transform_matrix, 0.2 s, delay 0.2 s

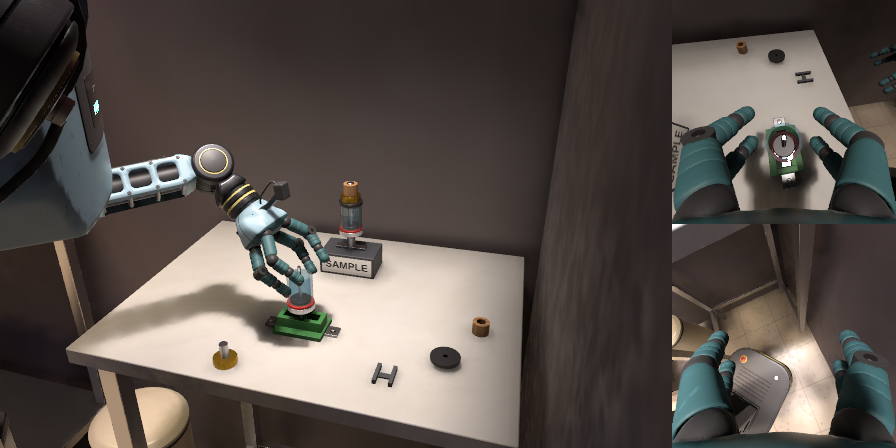R 280 -193 818, 49 38 -78, 46 -88 -14, 112, tips 19 -66 131, 19 66 131, -19 66 131, -19 -66 131. L 369 178 970, 47 -57 -67, -77 -63 0, 60, tips 19 38 131, 19 -38 131, -19 -38 131, -19 38 131. Base. Camera 139 -546 1401, 34 84 -42, 93 -38 -2
right matrix: 0.737 0.461 0.495 0.280 0.291 -0.877 0.383 -0.193 0.611 -0.139 -0.780 0.818; gripper: 0.112; thumb: 0.019 -0.066 0.131; index: 0.019 0.066 0.131; middle: -0.019 0.066 0.131; ring: -0.019 -0.066 0.131
left matrix: 0.424 -0.773 0.472 0.369 -0.519 -0.634 -0.573 0.178 0.742 -0.002 -0.670 0.970; gripper: 0.060; thumb: 0.019 0.038 0.131; index: 0.019 -0.038 0.131; middle: -0.019 -0.038 0.131; ring: -0.019 0.038 0.131
base: 0.000 0.000 0.000

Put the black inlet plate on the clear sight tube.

left matrix: 0.450 -0.745 0.492 0.410 -0.500 -0.667 -0.553 0.136 0.740 0.003 -0.673 0.974; gripper: 0.059
